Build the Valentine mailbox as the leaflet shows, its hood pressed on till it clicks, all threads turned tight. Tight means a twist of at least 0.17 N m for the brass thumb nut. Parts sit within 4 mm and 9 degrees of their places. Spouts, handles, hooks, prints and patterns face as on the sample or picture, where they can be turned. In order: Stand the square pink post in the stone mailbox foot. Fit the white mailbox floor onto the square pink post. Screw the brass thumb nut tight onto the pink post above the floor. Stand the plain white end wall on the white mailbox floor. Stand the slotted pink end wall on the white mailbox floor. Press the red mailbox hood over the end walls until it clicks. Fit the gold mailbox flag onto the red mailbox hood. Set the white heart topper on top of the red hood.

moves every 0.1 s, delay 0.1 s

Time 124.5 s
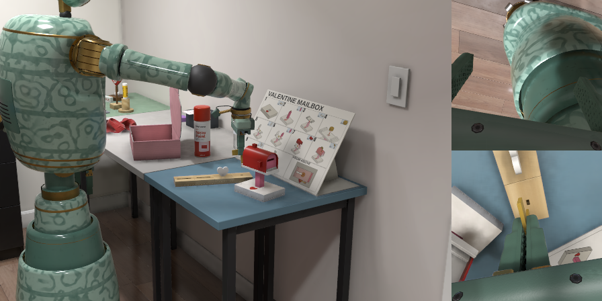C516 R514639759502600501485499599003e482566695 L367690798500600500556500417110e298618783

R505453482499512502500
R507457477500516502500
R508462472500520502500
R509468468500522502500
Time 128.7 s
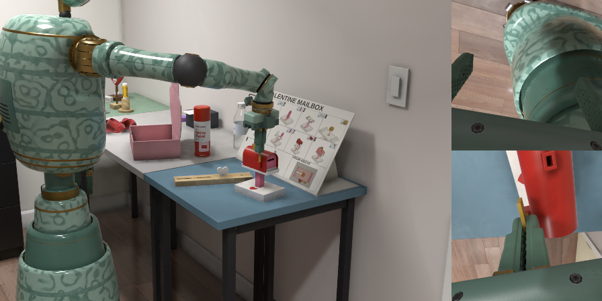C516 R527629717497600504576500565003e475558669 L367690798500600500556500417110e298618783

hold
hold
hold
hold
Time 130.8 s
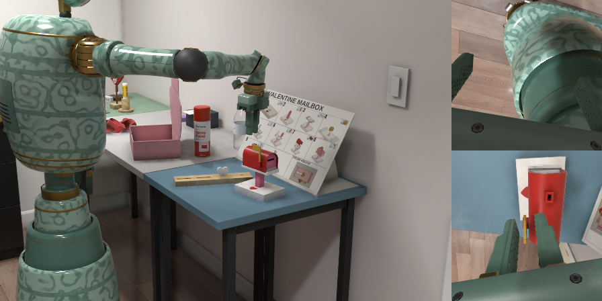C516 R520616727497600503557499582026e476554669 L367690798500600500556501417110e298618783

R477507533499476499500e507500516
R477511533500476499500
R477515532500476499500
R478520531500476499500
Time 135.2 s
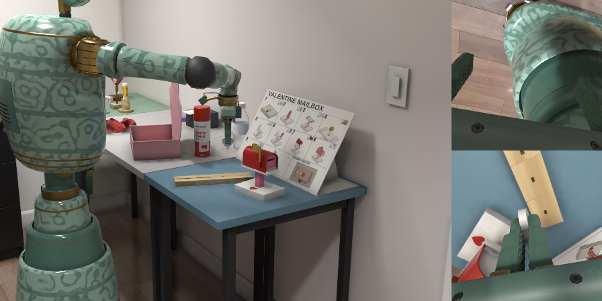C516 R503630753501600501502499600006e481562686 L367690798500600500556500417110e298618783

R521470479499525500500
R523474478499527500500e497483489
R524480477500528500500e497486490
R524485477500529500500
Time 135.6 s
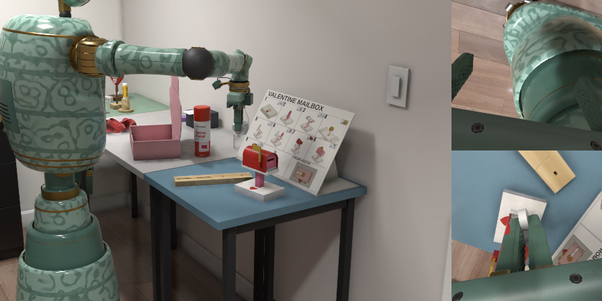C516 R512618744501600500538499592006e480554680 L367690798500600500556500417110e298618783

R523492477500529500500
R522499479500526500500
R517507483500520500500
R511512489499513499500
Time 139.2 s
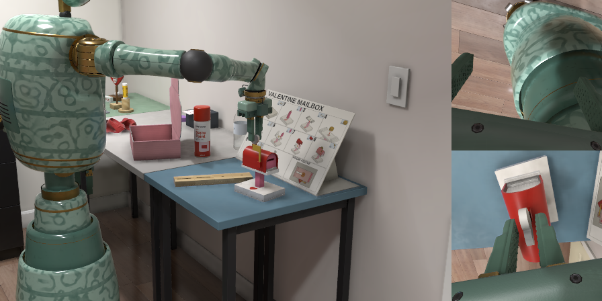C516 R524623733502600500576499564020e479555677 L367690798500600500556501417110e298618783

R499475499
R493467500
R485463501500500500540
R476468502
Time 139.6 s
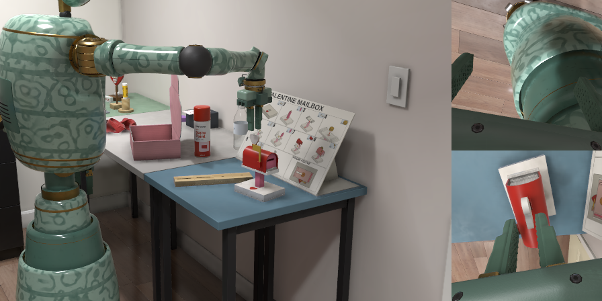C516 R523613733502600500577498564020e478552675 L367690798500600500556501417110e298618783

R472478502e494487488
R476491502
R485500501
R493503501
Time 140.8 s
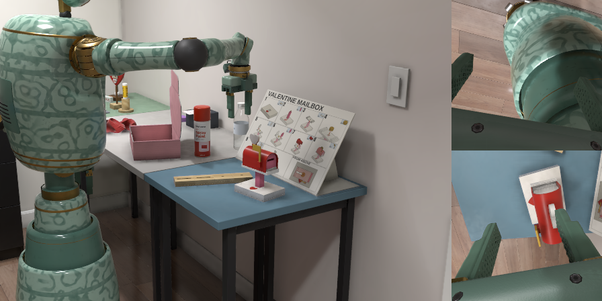C516 R511604734502600500577499564060e476547670 L367690798500600500556500417110e298618783

hold
hold
hold
hold
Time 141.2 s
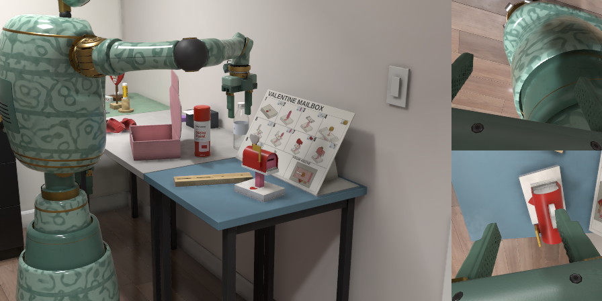C516 R511604734502600500577499564060e476547670 L367690798500600500556500417110e298618783

done
